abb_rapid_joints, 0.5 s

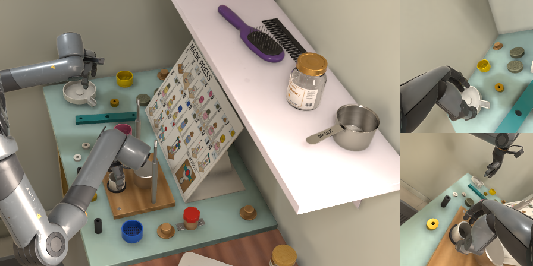R joints 12 36 -44 115 58 -67 -40, 392 -31 52, -3 1 -100, 0 100 1, 53, tips 17 12 124, 27 81 125, 6 81 125, -13 42 59. L joints -19 14 -11 123 -25 -92 72, 393 360 105, 0 0 -100, -42 -91 0, 48, tips 17 -14 124, 26 -78 125, 6 -79 125, -13 -40 67. Torso joints 712. Base. Camera 139 -1202 1350, 29 67 -68, 94 -32 8
T_ROB_R: MoveAbsJ [11.7,35.5,-44.1,115.4,58.5,-67.1,-40.0], vmax, fine, tool0;
T_ROB_R: g_MoveTo 53.0;
T_ROB_R: Set_thumb [16.5,11.6,123.5];
T_ROB_R: Set_index [26.7,81.3,124.9];
T_ROB_R: Set_middle [5.6,80.9,124.7];
T_ROB_R: Set_ring [-13.4,42.0,59.4];
T_ROB_L: MoveAbsJ [-19.0,13.6,-10.7,123.3,-25.3,-91.6,71.7], vmax, fine, tool0;
T_ROB_L: g_MoveTo 47.8;
T_ROB_L: Set_thumb [17.1,-14.2,123.8];
T_ROB_L: Set_index [26.4,-78.3,124.8];
T_ROB_L: Set_middle [5.6,-78.8,124.7];
T_ROB_L: Set_ring [-13.1,-40.1,66.6];
Set_torso [712.4];
Set_base [0.0,0.0,0.0];

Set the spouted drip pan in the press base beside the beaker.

T_ROB_R: MoveAbsJ [1.7,43.8,-34.2,126.2,56.1,-65.7,-33.3], vmax, fine, tool0;
T_ROB_R: g_MoveTo 54.5;
T_ROB_R: Set_thumb [16.6,10.5,123.5];
T_ROB_R: Set_index [27.0,82.4,124.9];
T_ROB_R: Set_middle [5.6,81.7,124.6];
T_ROB_R: Set_ring [-13.4,40.8,65.9];
T_ROB_L: MoveAbsJ [-26.1,11.9,-11.3,118.8,-28.9,-85.0,80.3], vmax, fine, tool0;
T_ROB_L: g_MoveTo 17.9;
T_ROB_L: Set_thumb [17.1,-27.6,123.3];
T_ROB_L: Set_index [24.9,-63.6,124.4];
T_ROB_L: Set_middle [5.6,-64.6,124.7];
T_ROB_L: Set_ring [-13.0,-40.6,66.6];
